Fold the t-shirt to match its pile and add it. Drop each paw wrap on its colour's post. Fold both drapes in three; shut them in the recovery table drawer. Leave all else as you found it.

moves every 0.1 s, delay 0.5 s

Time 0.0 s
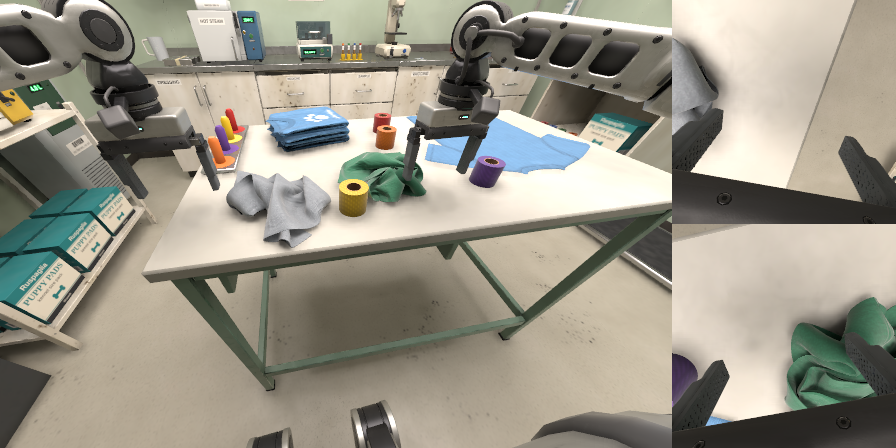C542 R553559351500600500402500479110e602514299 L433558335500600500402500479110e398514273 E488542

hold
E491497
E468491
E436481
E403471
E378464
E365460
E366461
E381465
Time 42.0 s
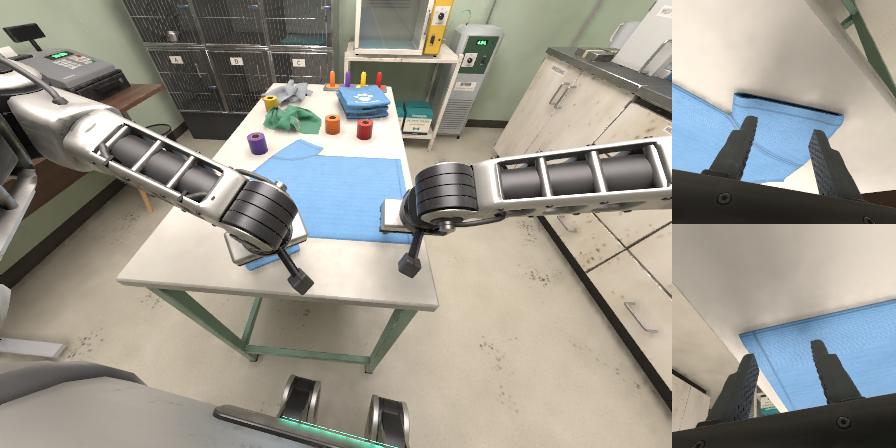C548 R537594326504588548400500509051e601523281 L471594315478588543410500456050e416525311 E511549

L500500500
hold
R500500500
R500502500 L500502500
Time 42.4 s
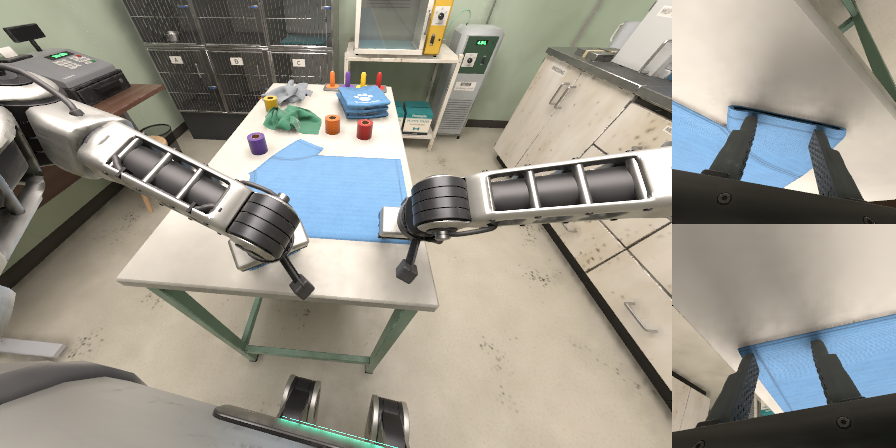C548 R537597326504588548400500509051e600526282 L471597315478588543410500456050e417527312 E511549

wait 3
R500502500 L500502500
R500503500 L500503500
hold
hold
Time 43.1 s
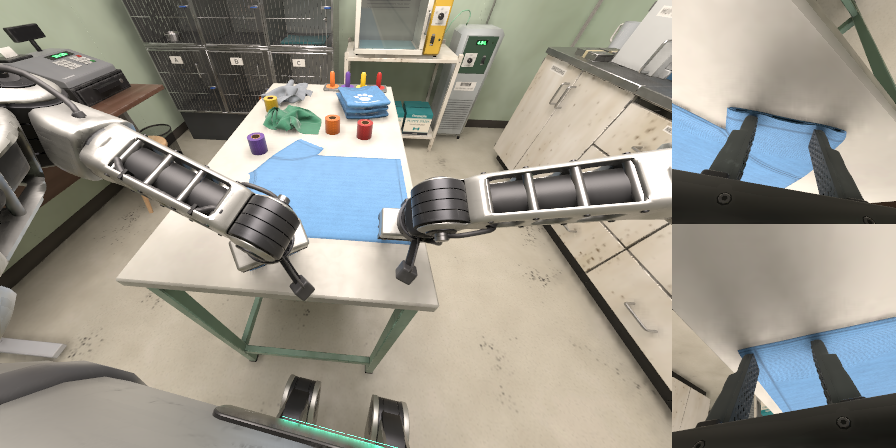C548 R537598326504588548400500509051e600526282 L471598315479588543410500456050e417527312 E511549

R500502500500500500492 L500502500500500500492
hold
R500502500499500500492
L500503500499500500492
R500502500500500500492
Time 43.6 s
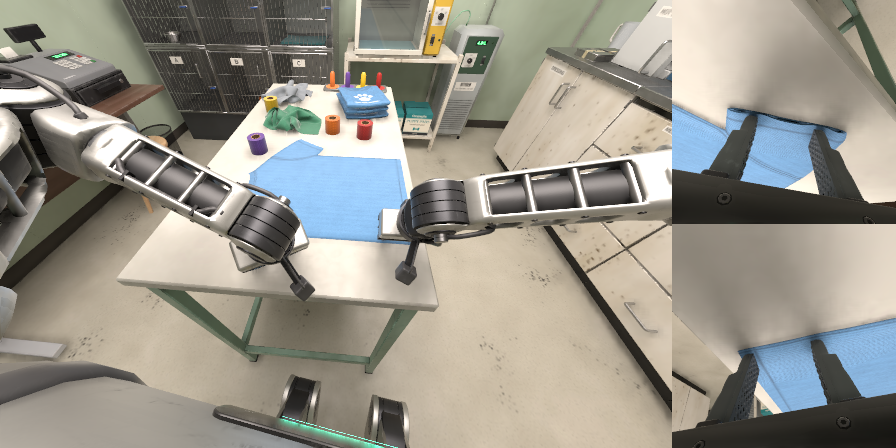C548 R537598326504588548400500509051e600526282 L471598315479588543410500456050e417528312 E511549

L500502500499500500492
R500502500499500500492
L500502500500500499492
R500502500500500500492
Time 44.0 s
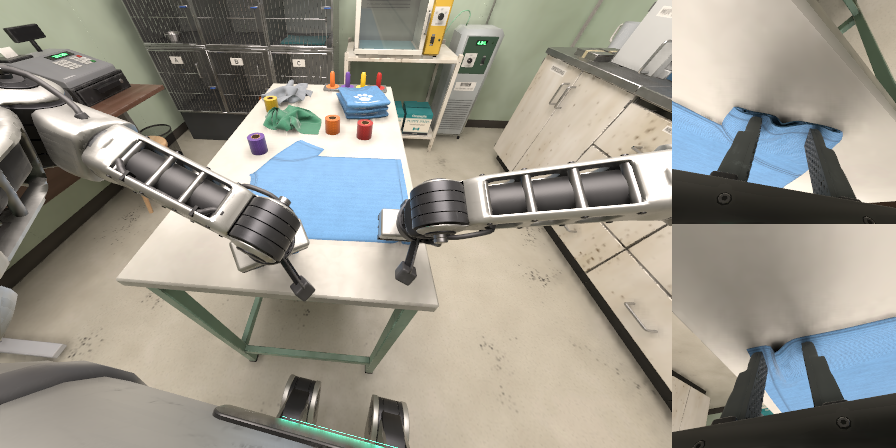C548 R537598326504588548400500509034e600526282 L471598315478587544410500456042e417528312 E511549

L499503499500500500492
R500502499500500500496
L499502500499500500496
R500502500499500500497
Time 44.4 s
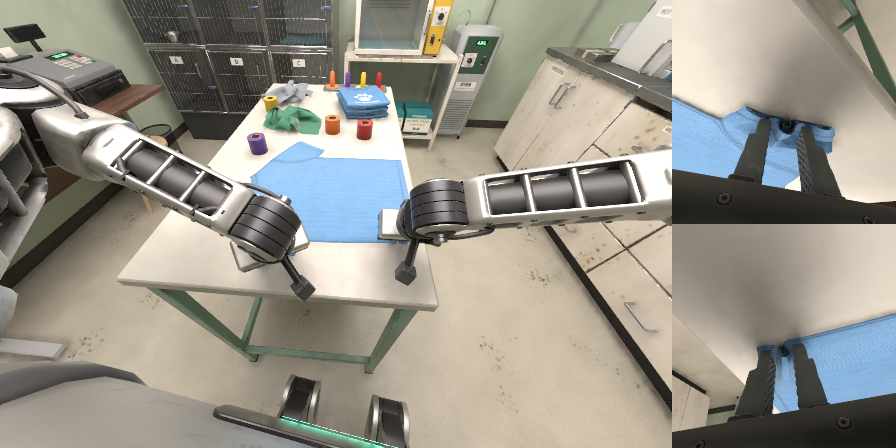C548 R537598326505588548400500509019e600526282 L471598315478588543410500456026e417528312 E511549

L500503500499500500497
hold
hold
hold
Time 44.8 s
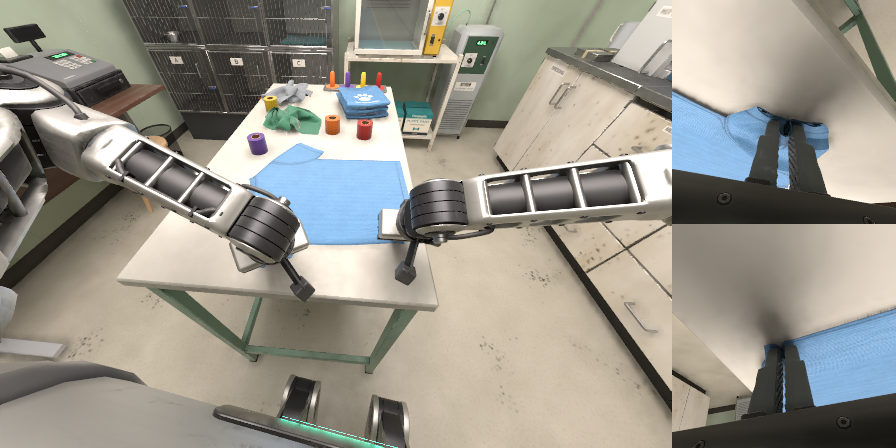C548 R537598326504587548400500509005e600526282 L471598315479587544410500456010e417528312 E511549

hold
R499501495498500500500 L501501496497500499500
R496499490496500500500 L503499491494500497500
R494498485494500501500 L505496487491500496500
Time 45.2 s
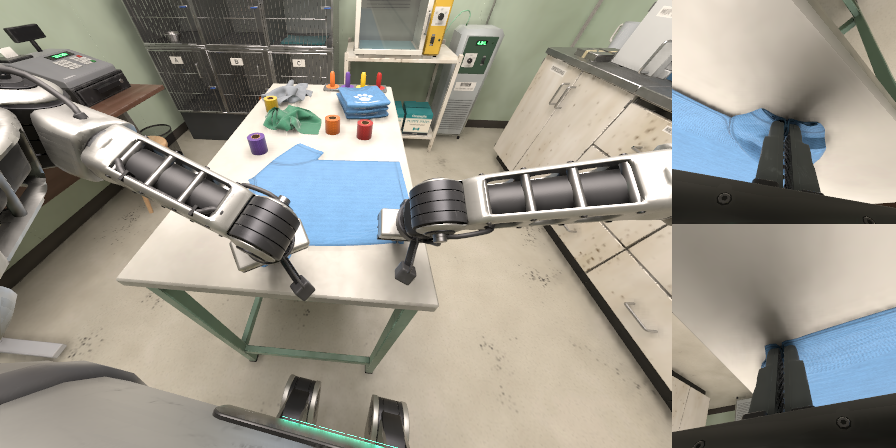C548 R537598326504588548400500509004e600526282 L471598315479588543410500456003e417528312 E511549

R493496482492500501500 L507494485490500495500
R494495481492500501500 L507494484489500494500
R494495482492500500500 L505494484488500494500
R495496482492500500500 L503494484489500495500
R495497482491500501500 L502494484489501495500
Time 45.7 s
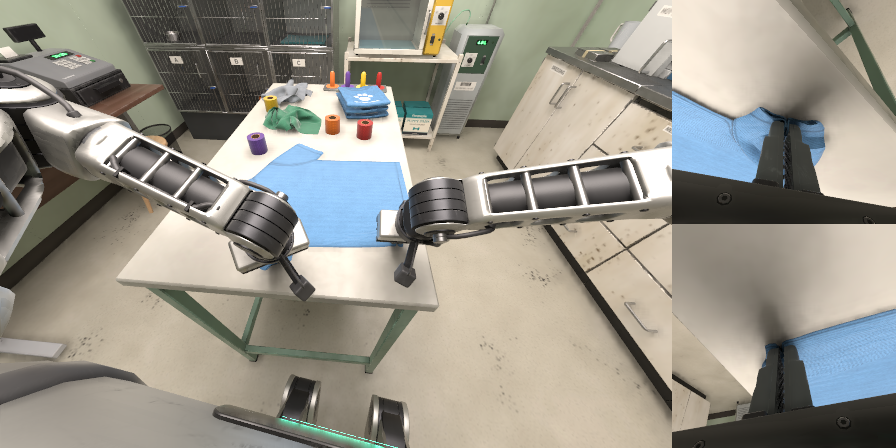C548 R535598323504589545400500509004e600526282 L472597313481591538410500456003e416528312 E511549

R496497481490500501500e499496500 L501495483489502495500
R497497480489500501500e500495500 L499495483489503495500e486496490
R498497480489500501500 L499496482489503495500
R498497481489500501500 L499496482489504495500
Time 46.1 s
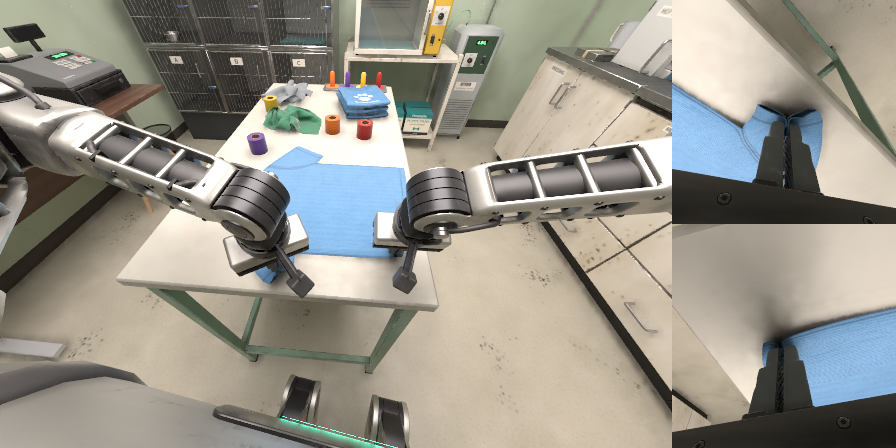C548 R533596315503594534400500509004e599524283 L474595306489597522410500456003e412527310 E511549

R498498484489500501500 L499496484488504495500
R499497488489500501500 L500494489489504496500
R500496493489500501500 L500492495491505497500
R500494499490500501500 L500489501493506498500
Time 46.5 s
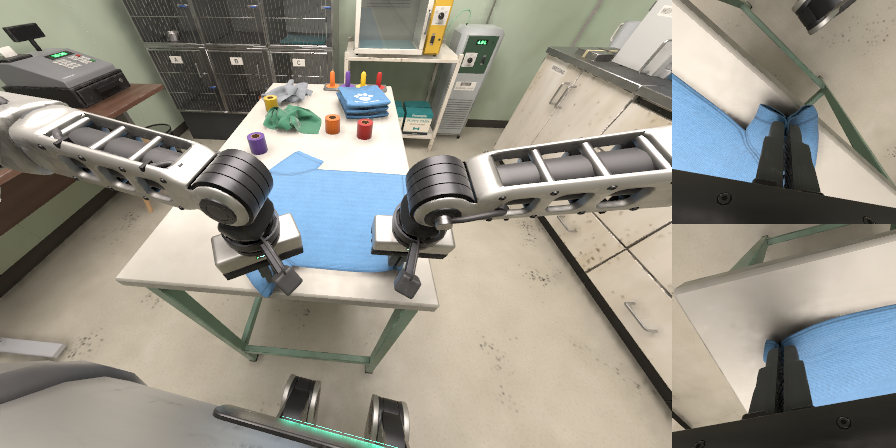C548 R531594307502598519400500509004e599523283 L475592299497600506409500459003e407526306 E511549

R500492504491500501500 L501484509495507498500
R500490508492500501500 L502479515496508499500
R500489511492500501500 L502477520497508499500
R501489512492500500500 L502478523497509499500
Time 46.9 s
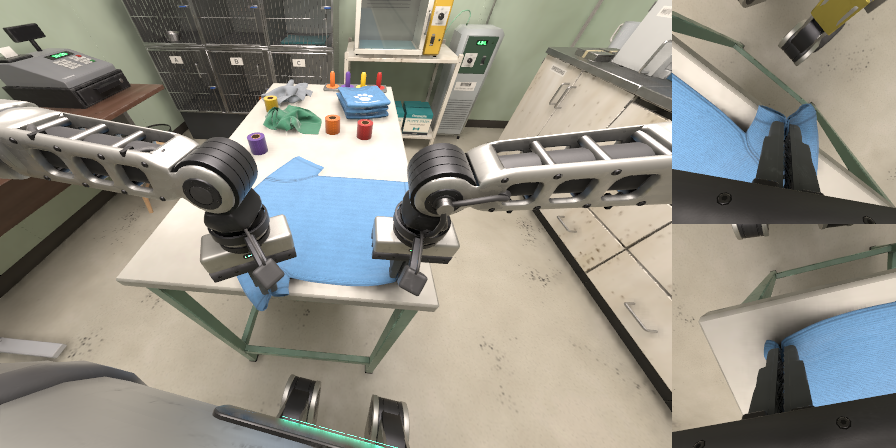C548 R530593300500600503400500509004e599523283 L474590293503599490406500465003e401526302 E511549

R501491512492500500500 L502482523497509499500
R501493512492500501500 L502487522496509500500
R501495512492500501500 L502490523496510500500
R501495513491500501500 L502491524495511500500
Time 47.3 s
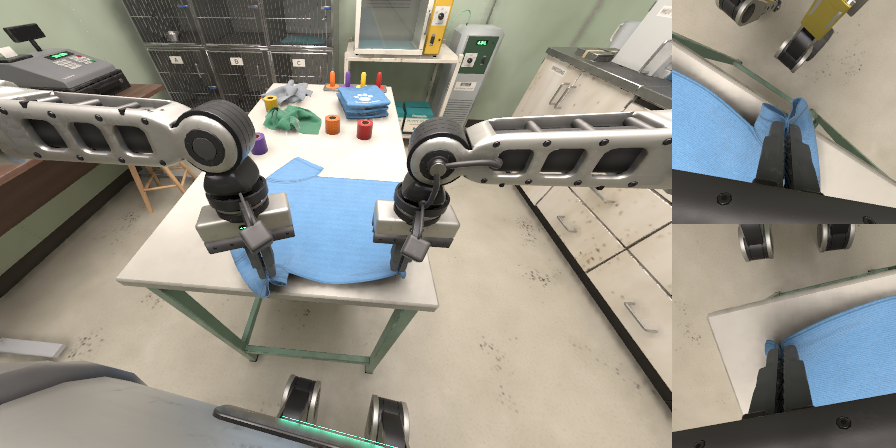C548 R530589303499599489400500509004e598523283 L475582297504598482403500475003e400524301 E511549

R501496514491500501500 L502493525495512500500
R501497514492500500500 L502495524496511500500
R501498512494500500500 L501497520497509500500e514497508
R501499508495500500500 L501499514498506500500e509497505
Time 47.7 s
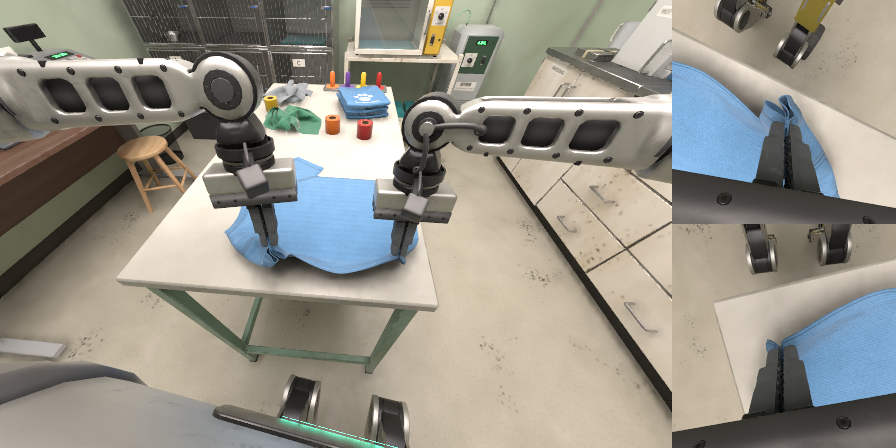C548 R531585308497597477400500509004e595523285 L476575307502597476401500489003e403522304 E511549

R501500504 L501500507499503500500
L500500502
hold
hold
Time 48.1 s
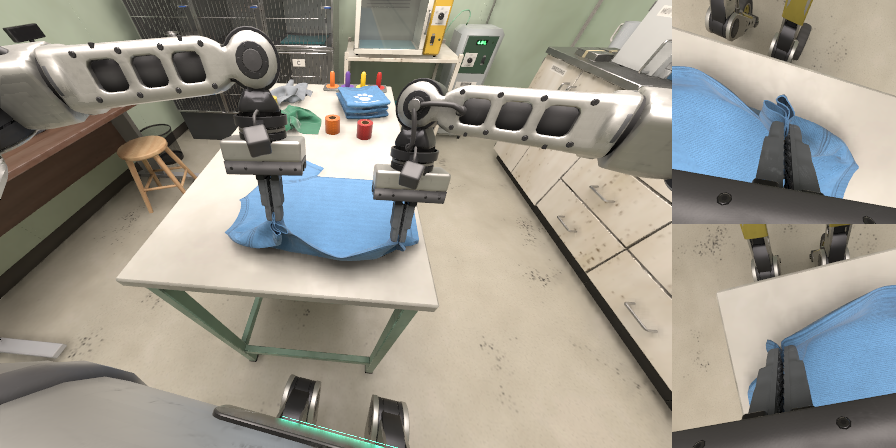C548 R531584314497593464400500509004e590525288 L477572317498595469400500505003e410522308 E511549

hold
R501500502499500500500 L501502505499503500500
R502501504498500501500 L501503510498505500500
R503502506497500501500 L502505514496508501500
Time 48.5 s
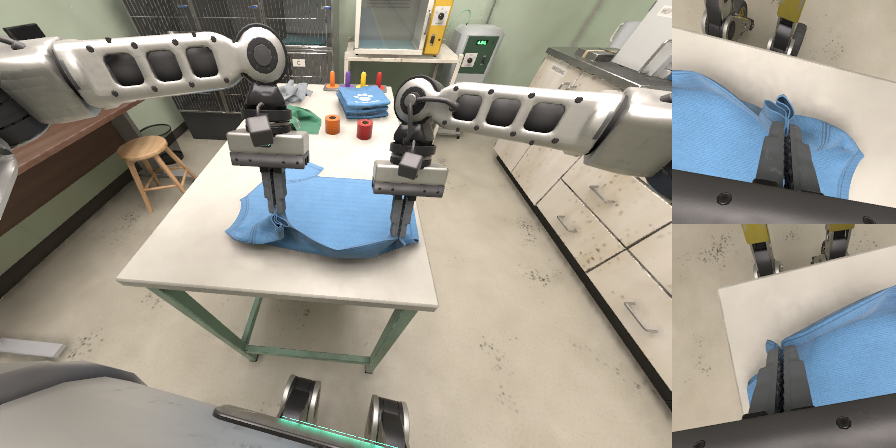C548 R532583315496592461400500509004e587526289 L477572320497595468400500509003e413521309 E511549

R504502507496500500500 L502506517495510501500
R504502508496500500500 L502508518495510501500
R504503508496500500500 L502509518496510501500
R503504509496500500500 L502509517496511502500e521498507
R503505509496500500500 L502509516495511502500e524494507
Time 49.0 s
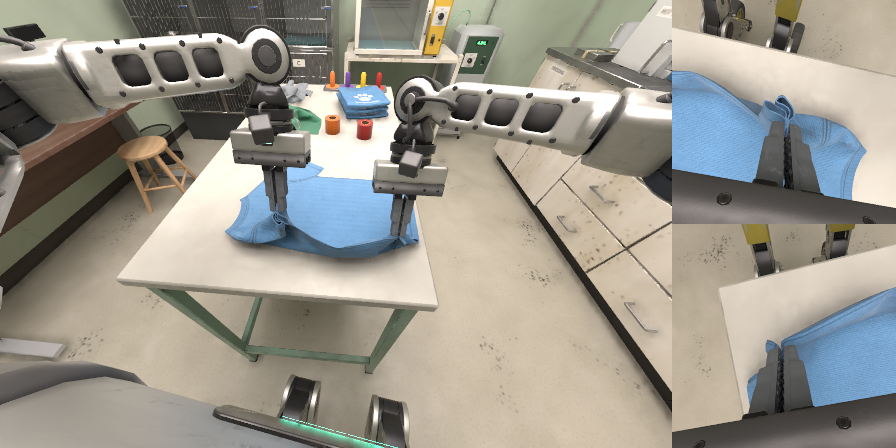C548 R532584316496592460400500509004e587526290 L477572322496594466401500513003e414522310 E511549

R502505508497500500500 L502509516496510502500e523497506
R502504508497500500500 L501511515497509501500e522500506
R502505508497500501500 L501512515497508501500e522501505
R503507508497500501500 L501512515497508502500e524504505
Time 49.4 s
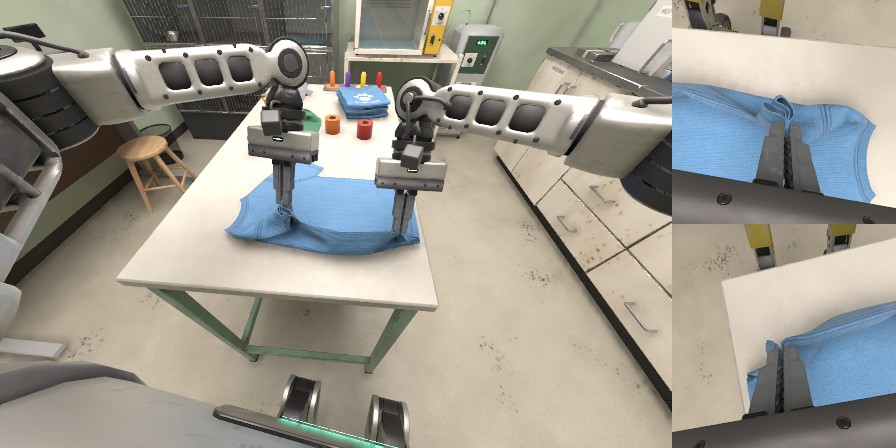C548 R534585320496589454400500509004e584528291 L478576330489591460404500527003e423524314 E511549

R503508508497500500500 L501514514497508502500e524509505
R502508509497500500500 L501515514497508502500e524509503
R501509509497500500500 L501516513497508502500e524512502
R501510507497500500500 L502515512497508502500e525512501
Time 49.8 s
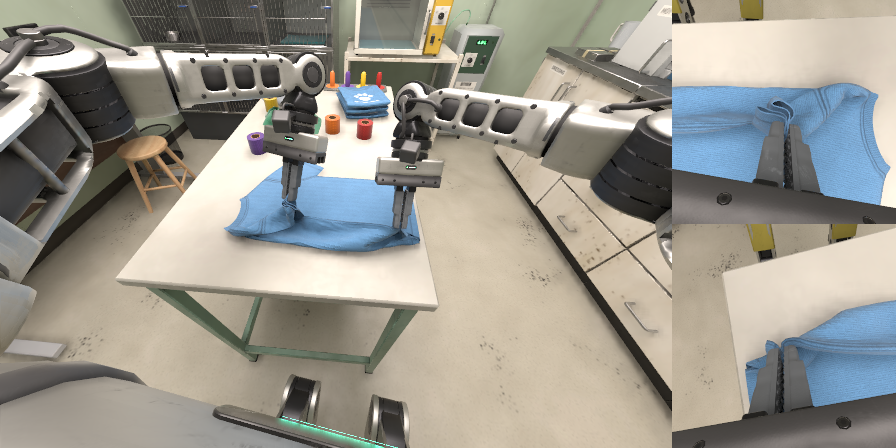C548 R535586323496586450400500509004e579530293 L479580337480588457409500542003e433523317 E511549

R501508506498500500500 L501513509498506502500
R501505504 L500509507499504501500
R500502502 L500505503
R500501501500500500500 L500502501500501500500
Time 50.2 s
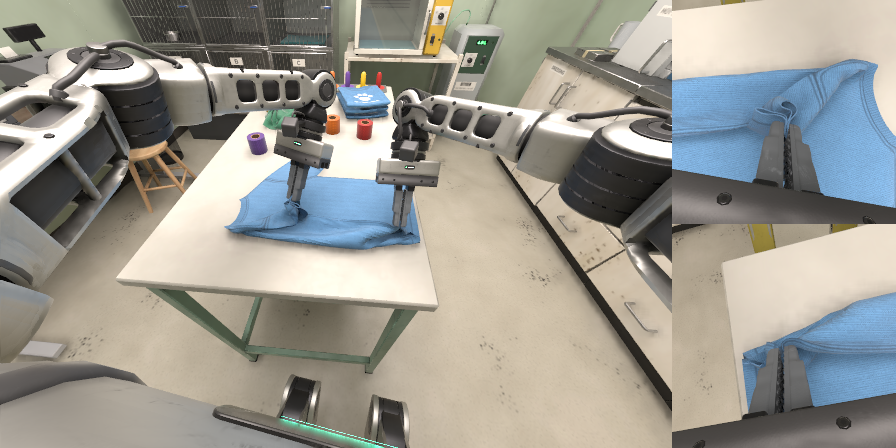C548 R536590327495584445400500510004e573533294 L479586343473585455415500552003e443526319 E511549

R500500500 L500500500
hold
hold
R503500500500500500540 L498500501500500500540
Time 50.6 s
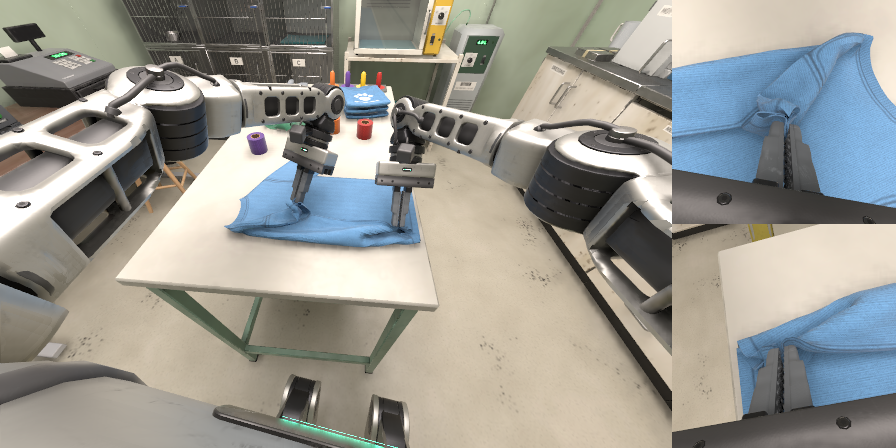C548 R536593329494582442400500510004e566536295 L480591347466583455420500559003e452530319 E511549

R505500500500500500540 L495500503499500501540
R506500500500500500540 L494500503499500501540
R506500500500500500522 L495500503499500500527
R506500499 L494500503
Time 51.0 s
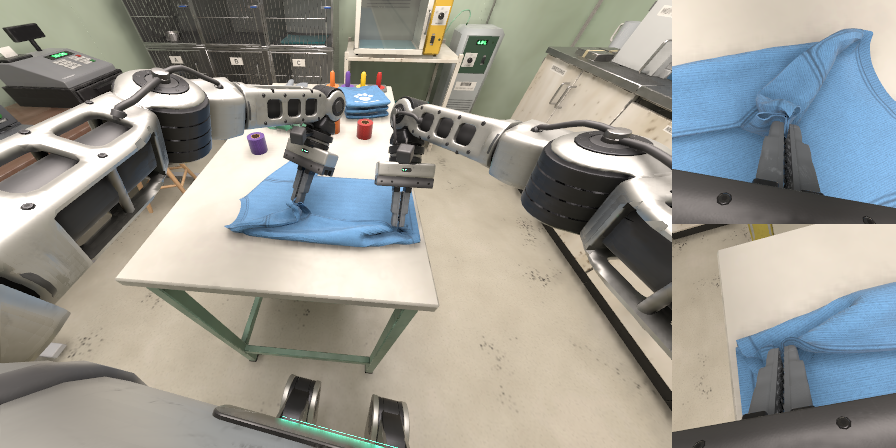C548 R536593330495582442400500510004e566536295 L480591347466583455420500560003e453530319 E511549

R506500499 L495501503500500501500
L497501501500500501500
hold
hold
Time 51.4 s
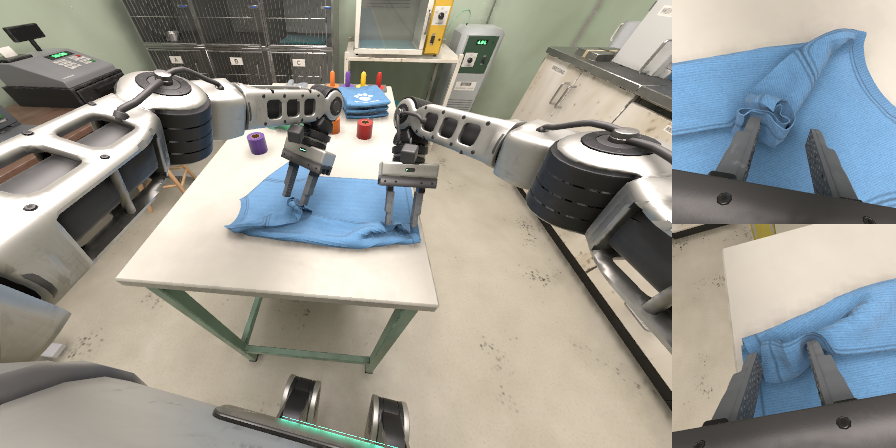C548 R538593330494582442400500510055e567536295 L478591348465582454420500560057e453531319 E511549

hold
R501496503503500500500 L502495504502500498500
R501490507506500500500 L503490509505500496500
R502484510510500499500 L504485512508500494500
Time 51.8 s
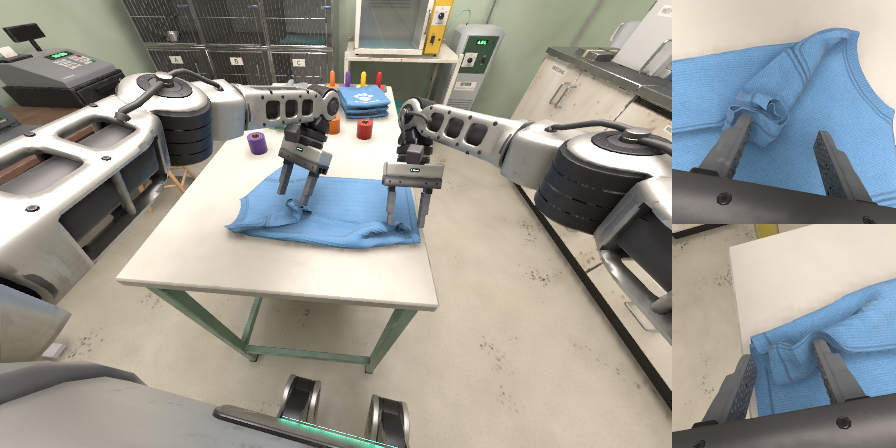C548 R540593329495582442400500510055e569536295 L476592349465581454420500560059e453531319 E511549

R502482512512500499500 L504482514510500493500
R503480514513500499500 L503481516511500492500
R504480515514500499500 L502481516511500492500
R504481515514500499500 L501482516511500492500
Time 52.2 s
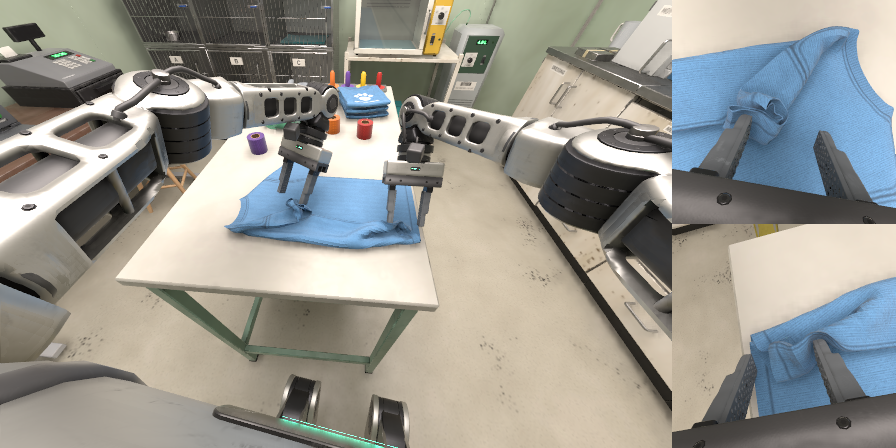C549 R540592330495583445400500510055e570536295 L477590351467583455420500560059e452531319 E511549

R504482515513500499500 L500482516511500492500
R505482516513500499500e509481495 L500482515511500492500
R506481517514500499500e510483495 L499483515511500492500
R506481517514500499500e510485494 L499483515511500491500
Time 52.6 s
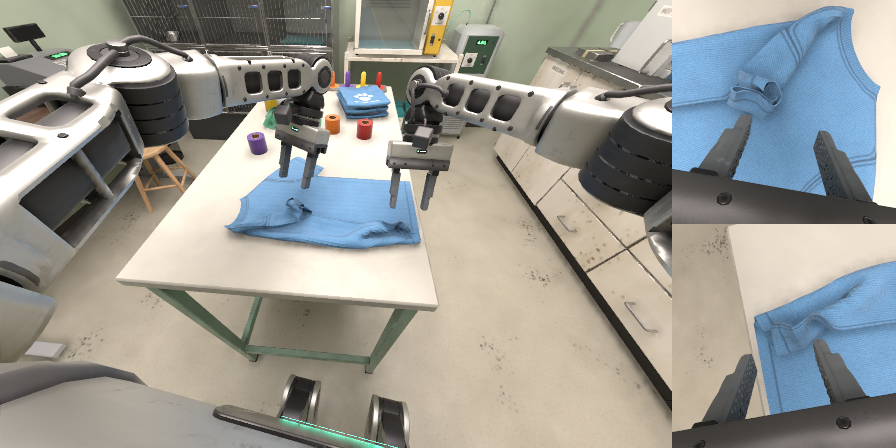C548 R542584336496592461400500509055e576528294 L478583357476592469420500560059e447525319 E511549

R506483517513500499500 L499483515511500492500
R507483517513500498500 L498484515511500492500e483491495
R507483517513501499500 L498485514510500492500e484492495
R506486514510501499500 L498488511508500494500e487495495
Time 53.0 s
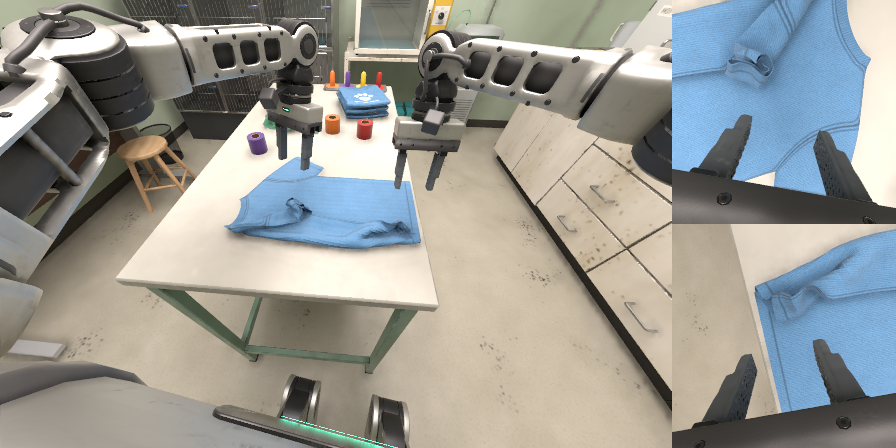C548 R544576343498598481400500509055e581521291 L478575364488598484420500560059e439519318 E511549

R504492510507500499500 L499492507506500496500
R502496505 L499496504503500498500
hold
R500500500
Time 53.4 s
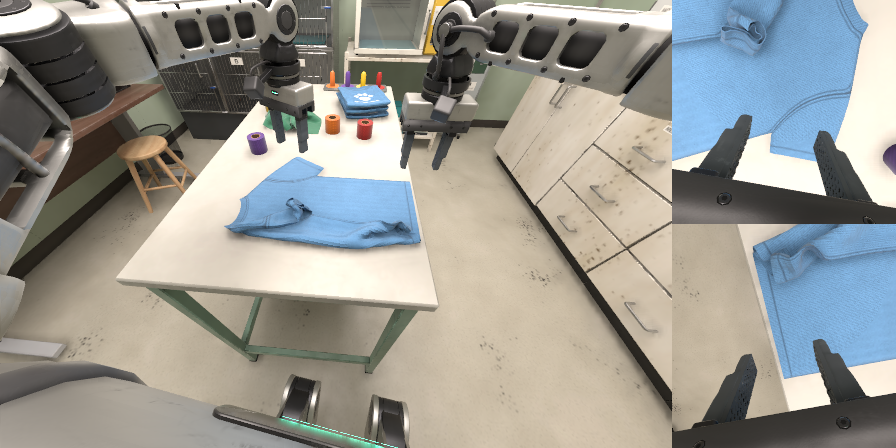C548 R547568350500600501400500509055e585515289 L478568370500600501420500560059e431516315 E511549

hold
hold
hold
R499504495500500500496 L499504494499497500492
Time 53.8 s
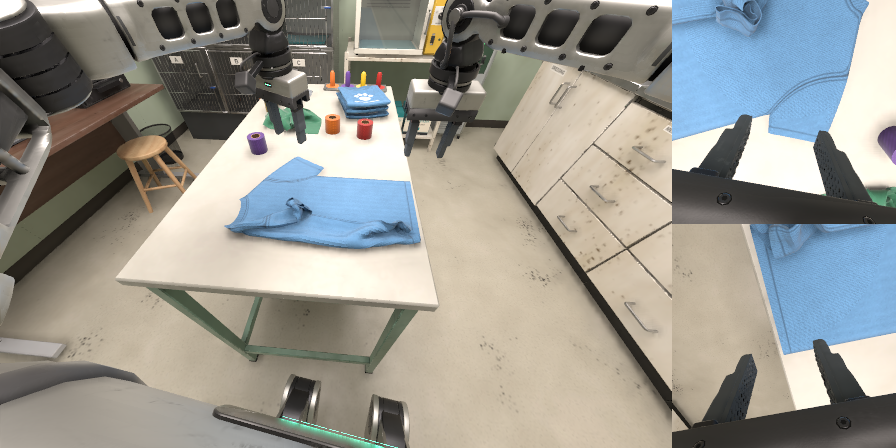C548 R548564354501600510400500510055e586512288 L477564373506600508420500560059e427514314 E511549

R497507489499500500500 L499507487499493500500
R495509483498500500500 L498509481498489501494
R493511479498500501500 L497511477498487501500
R493513478497500501500 L497512475498486501500
R493513477497500500500 L497512474497486500500
R493512477497500500500 L497513475497485501500e487500494
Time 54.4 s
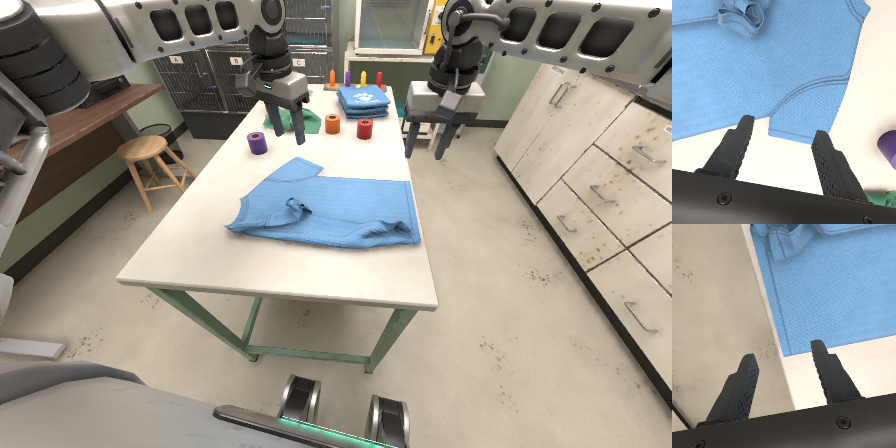C548 R548565352501600509400500510051e587513287 L477565371505600507418500557051e426514314 E511549

R493512478497500500500 L496513475497485501500e489500495
R493512478497500501500 L497512475497486501500e490500495
R493512478497500501500 L497512476497486501500
R495510483 L498509480498489500500
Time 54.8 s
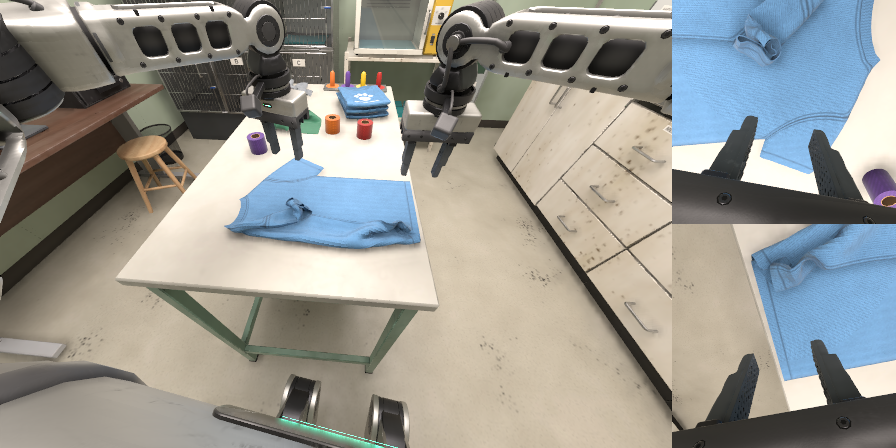C548 R545570343500600506400500510051e591514286 L476570361503600506409500540049e420515312 E511549

R496507489498500500500 L498507486498492500500
R498503494
hold
L500500500
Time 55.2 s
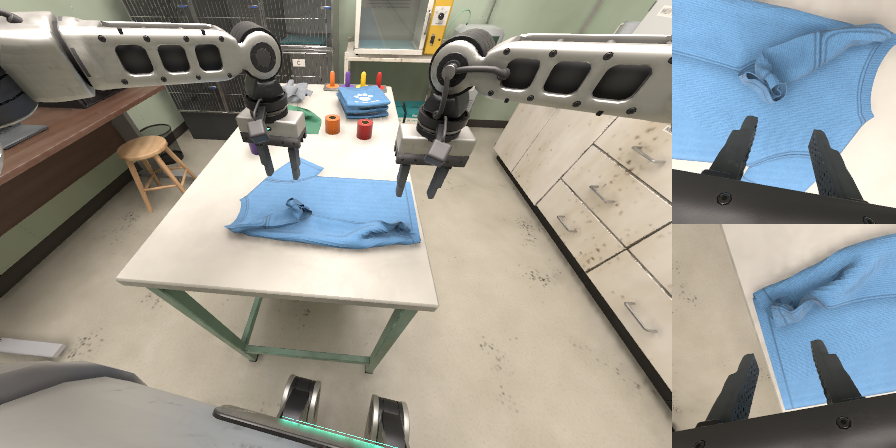C548 R542576333500600502400500510051e595515284 L474576350500600502402500519049e415515309 E511549

hold
R500500500501500500492 L500500500500500500492
R500500499502503501500 L500500500500501500500
R500500497502507502492 L500500500500502500492
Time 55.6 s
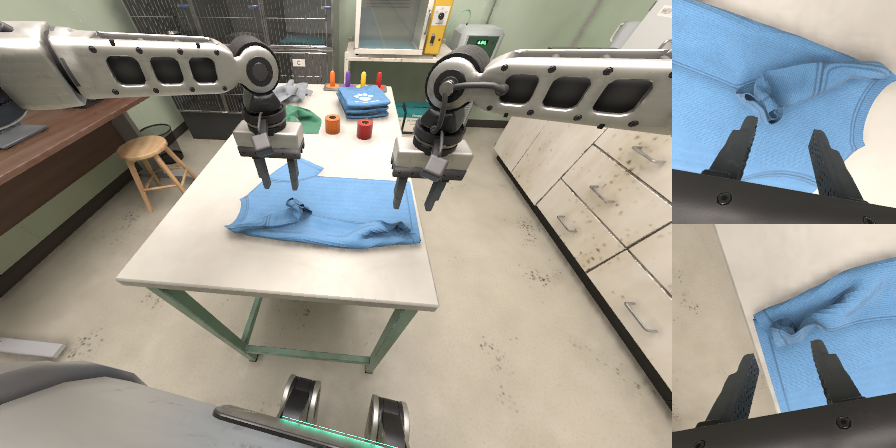C548 R540578329500600500400500510051e596517284 L474578345500600500400500510049e412516308 E511549

R500500496503510504500 L500500499500503500500
R500500495504512504496 L501500499500503500492
R500500495505514505500 L501500500500504500500
R499500495505514505500 L501500500500504500496
R500500495505514505500 L500500499500504500500
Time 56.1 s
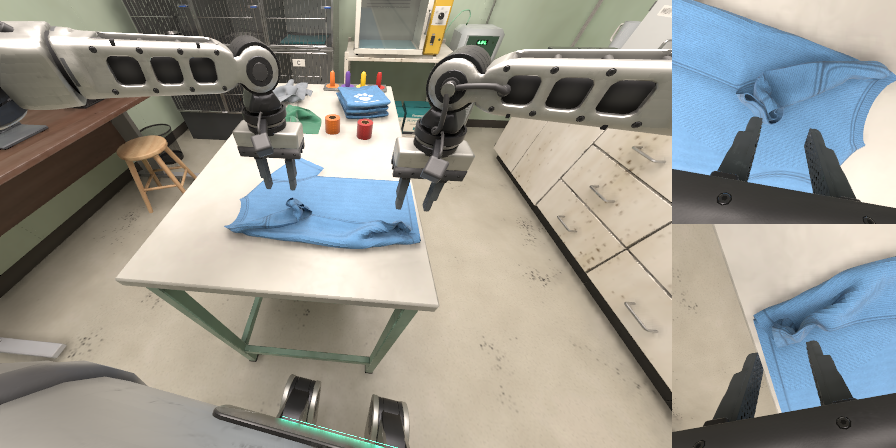C548 R540578329499600501401499512043e597516283 L474578345500600500401500510041e412516308 E511549

R500500495505514505500 L500500499500504500500
R500500496505514505500 L500500500500504500500
R500500497504514504500e507496493 L501501500500504500500
R500500497504514504500 L501501500500504500500
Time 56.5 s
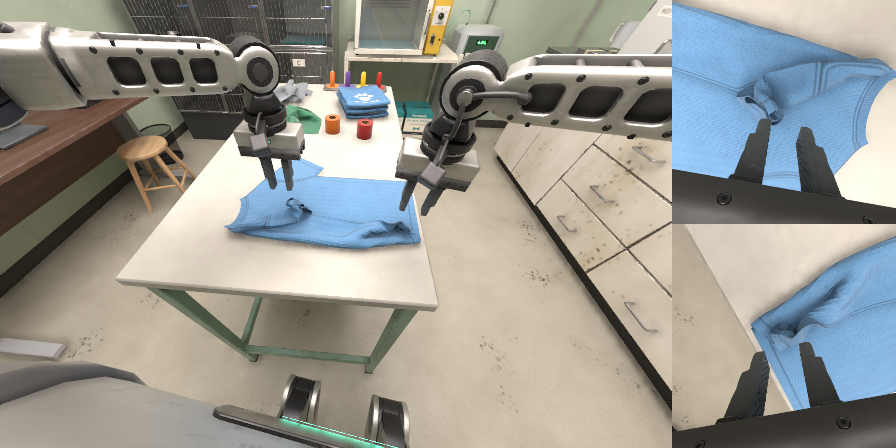C548 R540578327494600507405492529030e601517280 L474578345500600500401500515025e412516308 E511549

R500501497505514505500 L500501499500504500500
R500501497505514505500 L500501499500504500500
R500501497504514505500 L501501500500503500500
R500501498505514505500 L501501500500503500500
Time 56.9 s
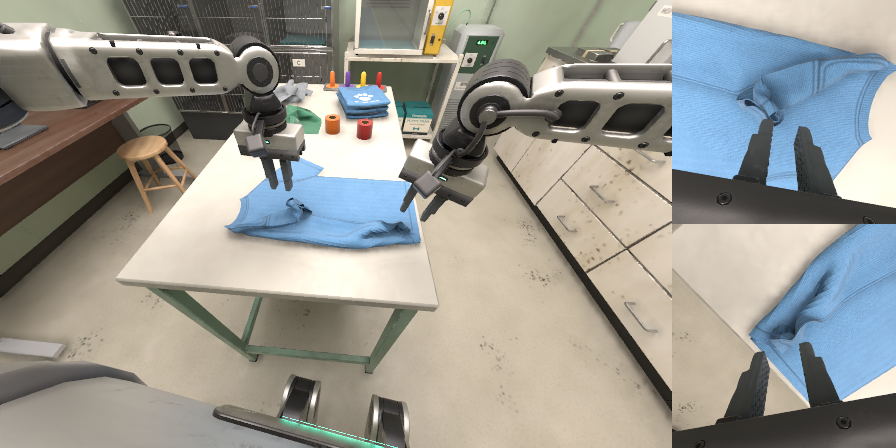C548 R540578325489598517414482547030e606517276 L474578345500600500402500521021e412517308 E511549

R501501498505514504500 L500501500500504500500
R500501498505514504500 L500501499500504500500
R500501499504514505500 L500501499500504500500
R501501499504514505500 L500501500500504500500
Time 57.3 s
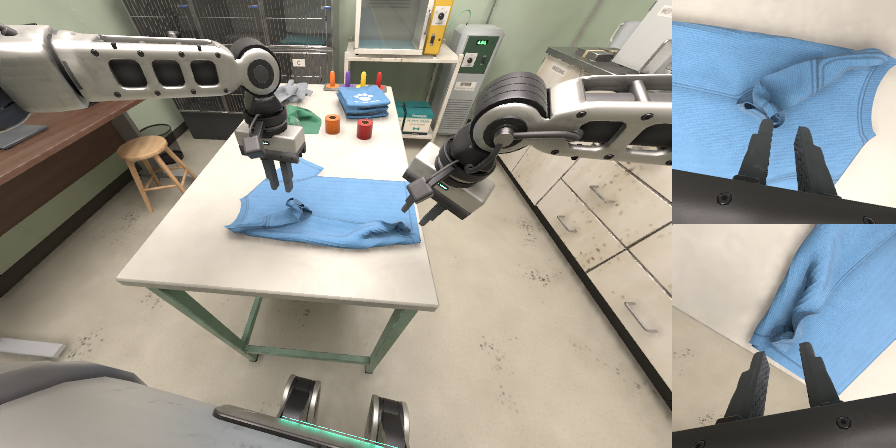C548 R540579324487596527427473563030e609517273 L474579345500600500404500527021e412517308 E511549

R501501499505514505500 L500501500500504500500
R500502499505514505500 L500502500500504500500
R500502499505514505500 L501502500500504500500
R501501499505514504500 L501502500500504500500
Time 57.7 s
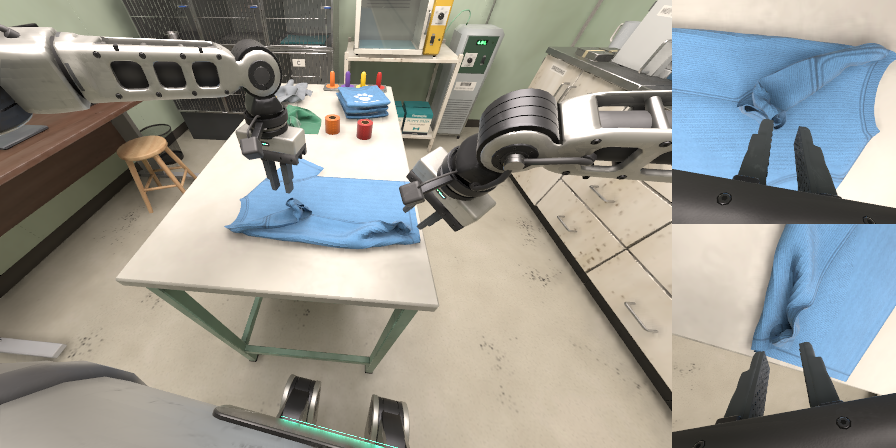C548 R540579323487592536444463574030e611517271 L474579345500600500405500532021e412517309 E511549

R501501500505514504500 L500502500500503500500
R500502500505514505500e498502503 L500502499500504500500
R500502499504514505500 L500502499500504500500
R500502500504514505500 L500503500500504500500
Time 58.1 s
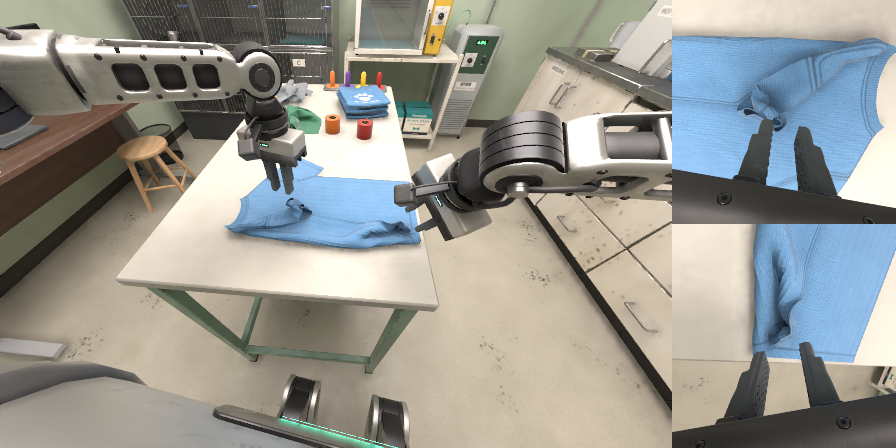C548 R540580322489588545464454581030e612519270 L474580344500600500407500538021e412518309 E511549

R500503500505514505500 L500503500500503500500
R501503500505514504500 L500503500500503500500
R501503500505514504500 L500503500500504500500
R500503501505513504500 L500504501500504500500
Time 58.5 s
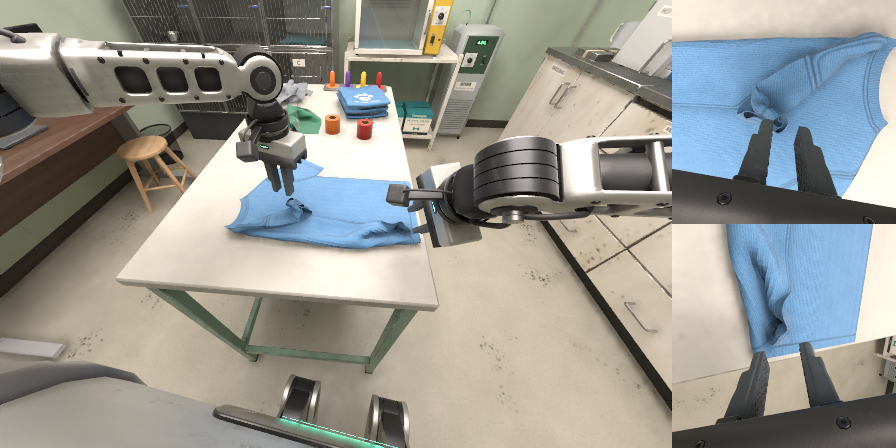C548 R541580322494584554485446583030e612521271 L475581344500600500410500543021e412518309 E511549

R501506503504511504500 L500505501500503500500
R501511508502507502500 L500508500
R502515512 L500510499
R501511509 L500508499
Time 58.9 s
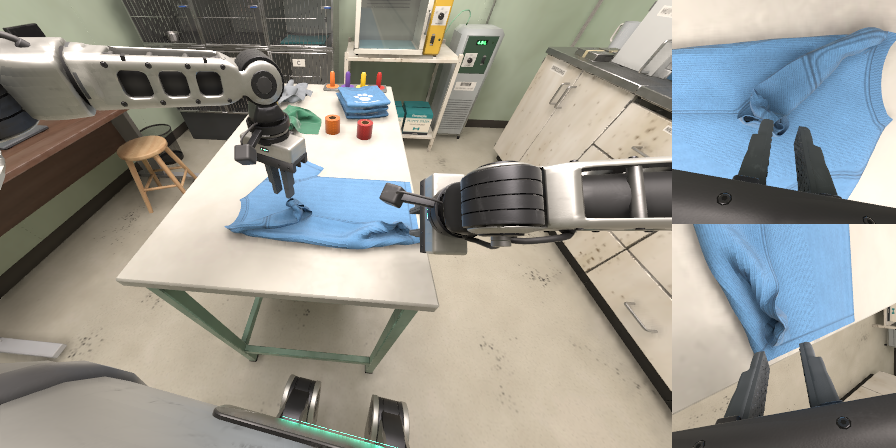C548 R541582322500580560506440580030e610524274 L475582344500600500412500548021e412519309 E511549

L500503500
hold
hold
R500502502 L500502500
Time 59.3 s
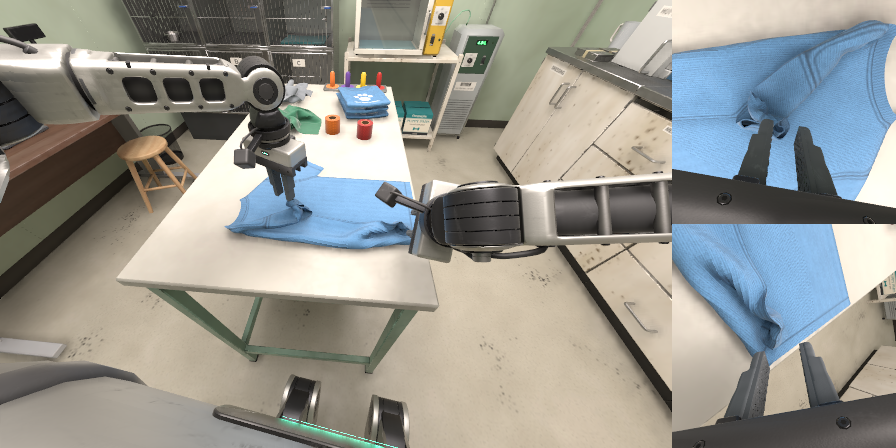C548 R541584324506576564522436574030e607528276 L475585345500600500414500552021e413520309 E511549

R500504503 L500505500e501498500
R500507505 L500508500
R500509506 L500509500
R501510506 L500510500
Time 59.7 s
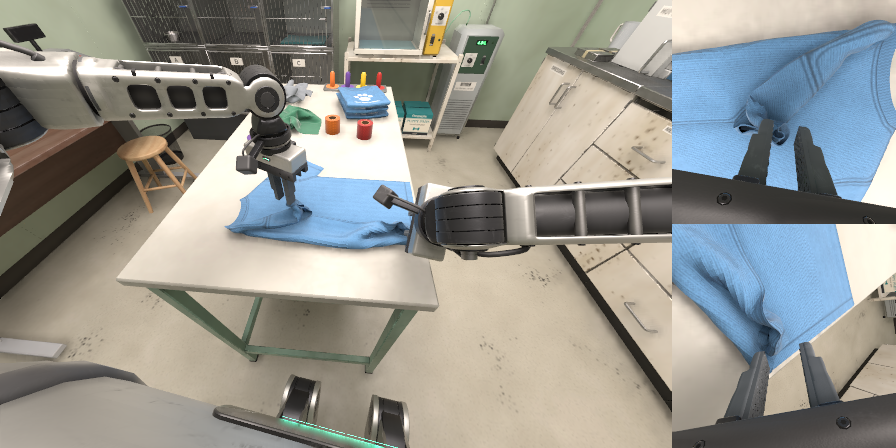C548 R541587326507576564522436574030e607530277 L475587344500600500414500552021e413521309 E511549

R501509506 L500510500
R500507505e500501501 L500508500
R500505504e500498501 L500506500
hold
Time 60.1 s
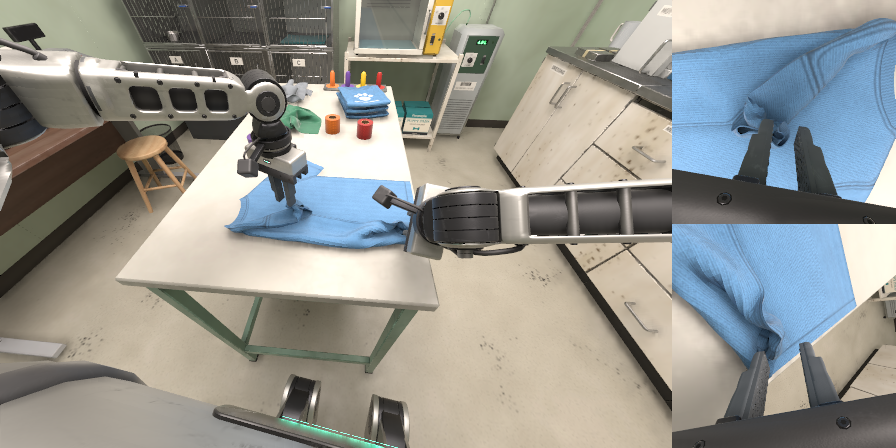C548 R541589328506576564522436574030e607531277 L475589344500600500414500552021e413520309 E511549

hold
hold
hold
R500501501500500500492 L500502500501501500492
